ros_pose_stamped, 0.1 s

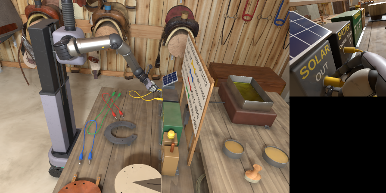R 633 -73 60, 86 0 -50, 0 -100 0, 6, tips 10 26 103, 13 52 105, 6 38 53, -8 36 47. Base. Camera 555 -1248 759, -1 84 -54, 100 6 7
pose: {position: {x: 0.6332, y: -0.0731, z: 0.0604}, orientation: {x: 0.867, y: 0.000, z: 0.498, w: 0.001}}
gripper: {position: 0.0061}
thumb: {thumb_x: 0.0103, thumb_y: 0.0262, thumb_z: 0.1034}
index: {index_x: 0.0131, index_y: 0.0520, index_z: 0.1052}
middle: {middle_x: 0.0058, middle_y: 0.0377, middle_z: 0.0531}
ring: {ring_x: -0.0083, ring_y: 0.0364, ring_z: 0.0468}
base: {forward: 0.0000, left: 0.0000, turn_left: 0.000}

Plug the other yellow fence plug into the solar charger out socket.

pose: {position: {x: 0.6334, y: -0.0735, z: 0.0604}, orientation: {x: 0.867, y: 0.000, z: 0.498, w: 0.001}}
gripper: {position: 0.0136}
thumb: {thumb_x: 0.0123, thumb_y: 0.0192, thumb_z: 0.1034}
index: {index_x: 0.0131, index_y: 0.0590, index_z: 0.1052}
middle: {middle_x: 0.0058, middle_y: 0.0357, middle_z: 0.0560}
ring: {ring_x: -0.0083, ring_y: 0.0344, ring_z: 0.0508}
base: {forward: -0.0002, left: 0.0000, turn_left: 0.000}
